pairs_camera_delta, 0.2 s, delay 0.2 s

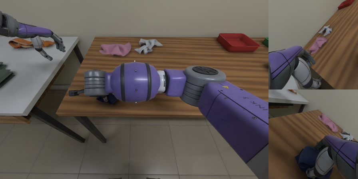R -137 24 517, -1 62 78, -12 -78 62, 42, tips 15 16 124, 21 75 126, 4 72 125, -12 72 122. L -348 -162 462, 3 55 83, -46 75 -48, 50, tips 14 -14 124, 21 -79 126, 4 -80 126, -13 -80 122. Base. Head 0 52. Camera 436, 0 -62 -78

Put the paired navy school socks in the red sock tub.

R: position x=+1 y=+2 z=+2 rotation rx=-0.1 ry=+0.1 rz=-0.1 grip=-14 thumb thumb_x=+0 thumb_y=+6 thumb_z=+0 index index_x=+0 index_y=-9 index_z=-1 middle middle_x=+0 middle_y=-8 middle_z=+0 ring ring_x=+0 ring_y=-8 ring_z=+0 | L: position x=+0 y=+0 z=+0 grip=+1 thumb thumb_x=+0 thumb_y=+0 thumb_z=+0 index index_x=+0 index_y=+0 index_z=+0 middle middle_x=+0 middle_y=+0 middle_z=+0 ring ring_x=+0 ring_y=+0 ring_z=+0 | base forward=+0 left=+0 turn_left=+0.0 | head pan=-0.1 tilt=+0.0
